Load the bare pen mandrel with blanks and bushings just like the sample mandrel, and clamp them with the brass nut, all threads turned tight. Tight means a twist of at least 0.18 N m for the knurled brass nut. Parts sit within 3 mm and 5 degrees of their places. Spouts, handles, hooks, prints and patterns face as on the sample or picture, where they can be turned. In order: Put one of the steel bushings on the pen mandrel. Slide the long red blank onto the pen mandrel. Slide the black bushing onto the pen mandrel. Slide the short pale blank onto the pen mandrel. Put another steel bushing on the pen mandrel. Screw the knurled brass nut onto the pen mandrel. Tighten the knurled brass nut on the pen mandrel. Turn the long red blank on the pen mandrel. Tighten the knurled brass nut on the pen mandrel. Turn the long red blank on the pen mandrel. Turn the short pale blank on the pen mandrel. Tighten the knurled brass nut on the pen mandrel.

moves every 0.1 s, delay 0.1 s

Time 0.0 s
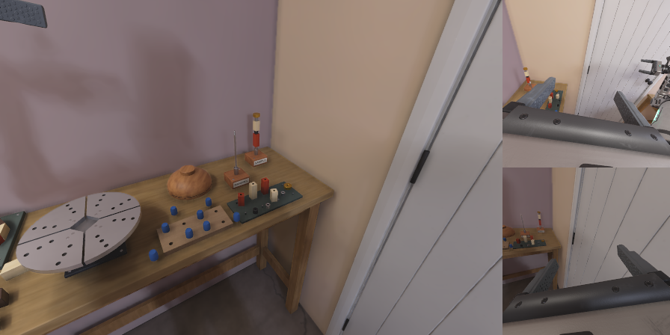C531 R617522267502518598590457506110e610582198 L451496310589520542542503409110e389556289 E522532

hold
B502500495
B506500481
B512500464
R501501500 B517499449
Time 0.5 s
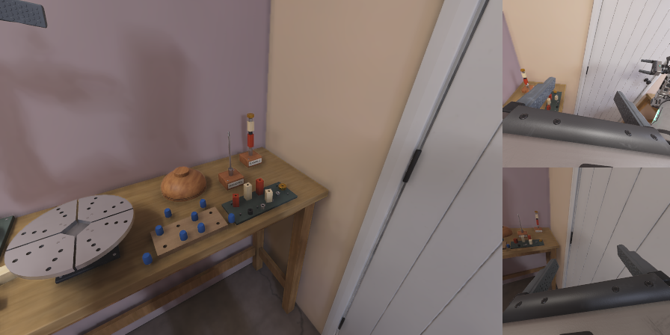C531 R617522267502518598590457506110e610582200 L451496310589520542542504409110e388556287 E522532

L502500502 B520499439
R501500499 L502500501 B521499436
B520499439
B517499448
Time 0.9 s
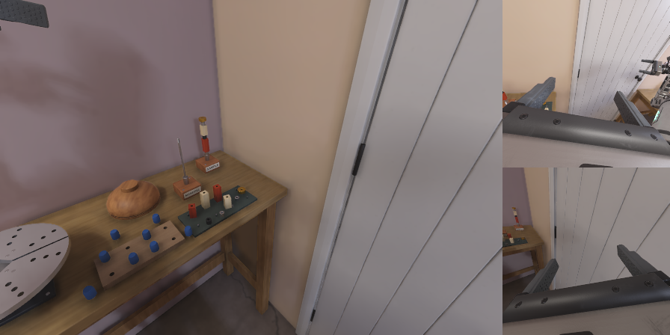C531 R617522266502518598590457506110e610582200 L452496310589520542542503409110e387556285 E522532

R500500500 B513499462
B507500479
R499500501 L498500499
hold
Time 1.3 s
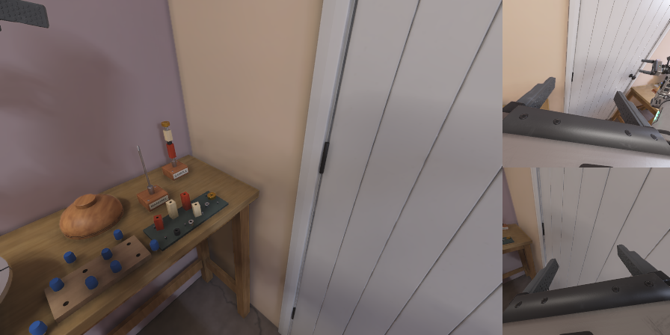C531 R617522267502518598590457506110e610582198 L452496310589520542542503409110e388556288 E522532

hold
hold
L500500500
hold
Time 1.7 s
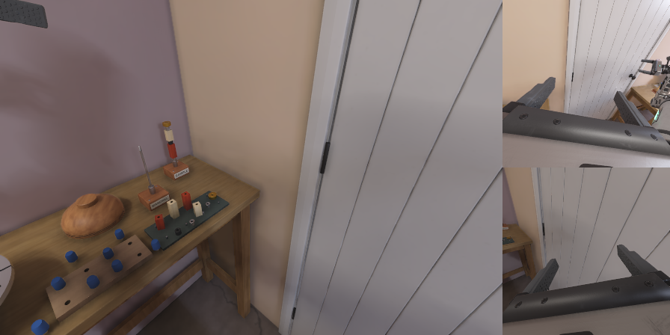C531 R617522267502518598590457506110e610582198 L451496310589520542542503409110e389556289 E522532

hold
hold
L501510506498499503500
L502521512496498506500
L503534520494497509500
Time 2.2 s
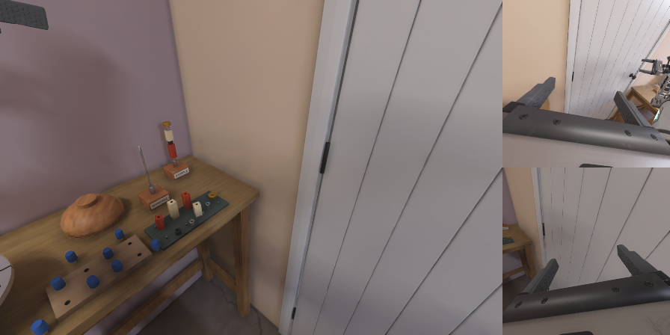C531 R617522267502518598590457506110e610582199 L451498311588522542542503409110e389557289 E522532

L503545526492495512500
L503551529490495514500
L503552529490495515500
L502553529490494516500
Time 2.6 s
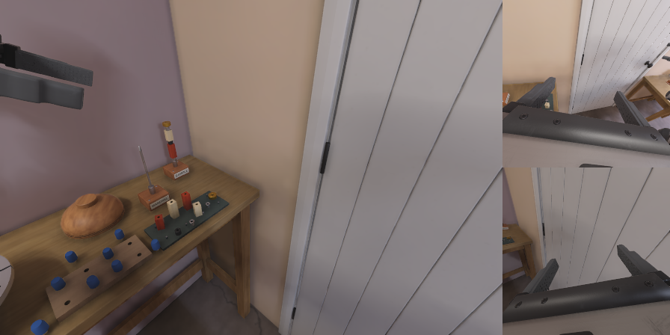C531 R617522267502518598590457506110e610582198 L453516322580541543547500412110e390562287 E522532

L502552529490494515500
L502552529490495515500
L502552529490494515500
L502551529490494515500
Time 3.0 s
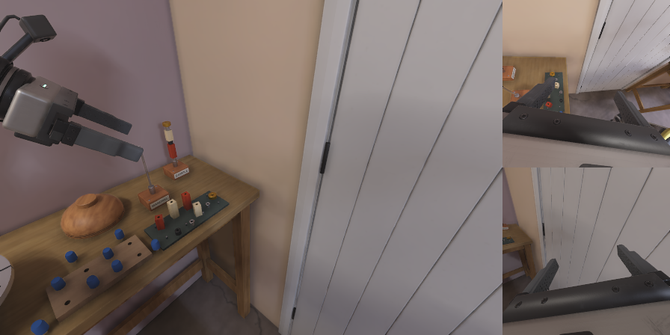C531 R617522267502518598590457506110e610582198 L454539335565565541554498416110e389563284 E522532

L502550528490495515500e489469501
L502546526491495514500
L502541524492495512500
L501531519494496509500
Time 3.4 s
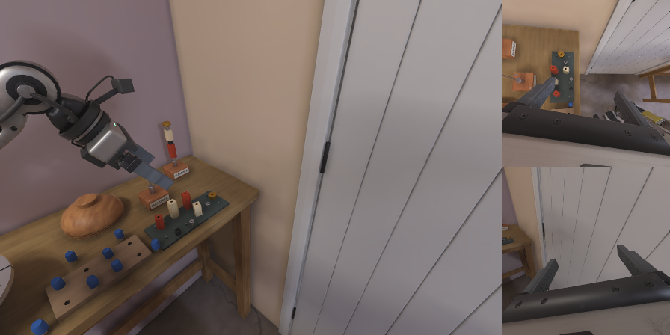C531 R617522267502518598590457506110e610582198 L455561346545583533561499421110e385551284 E522532

L499521513496497506500
L499510508499498503500
L501503504500499501500
hold
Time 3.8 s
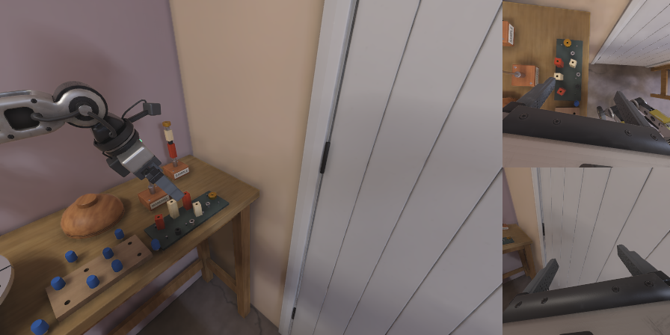C531 R617522267502518598590457506110e610582199 L455572352534589529564500423110e384524286 E522532

hold
hold
hold
hold
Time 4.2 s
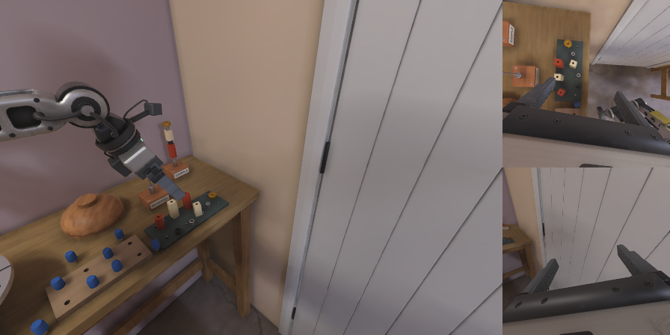C531 R617522267502518598590457506110e610582198 L455572353534589529565500424110e385522286 E522532

B502500497
B512500484
B525499467
R502501502 L502501503 B532499457
L502501502 B530499461
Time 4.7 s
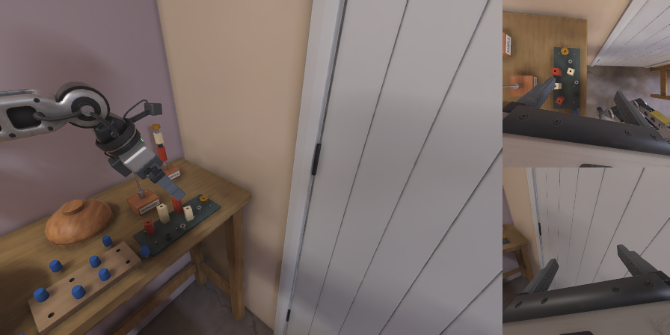C531 R617521267502518598590457506110e611582199 L455572353535589529565500424110e385523286 E522531

B519500476
hold
R498499499 L498499498
hold
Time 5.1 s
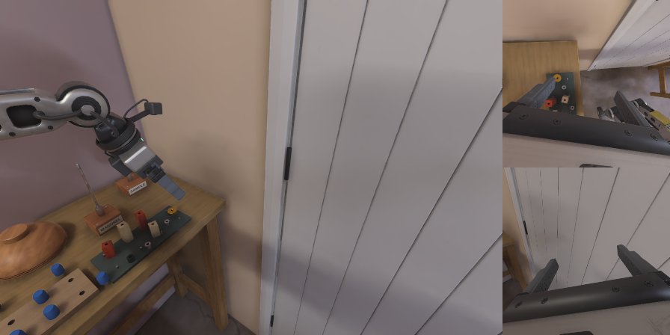C531 R617522267502518598590457506110e610582198 L455572353534589529565500424110e385522285 E522532

hold
hold
hold
hold
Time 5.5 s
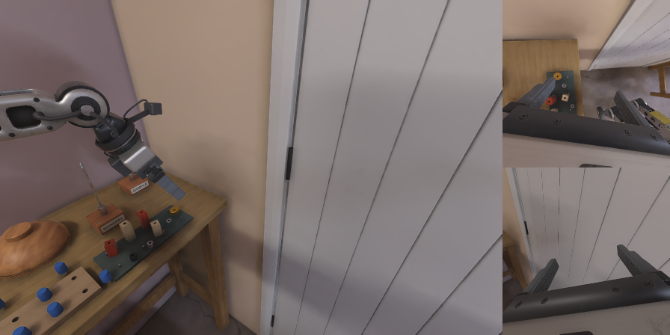C531 R617522267502518598590457506110e610582198 L455572353535589529565500424110e385522286 E522532

E509500
E533502
E565504
E593505
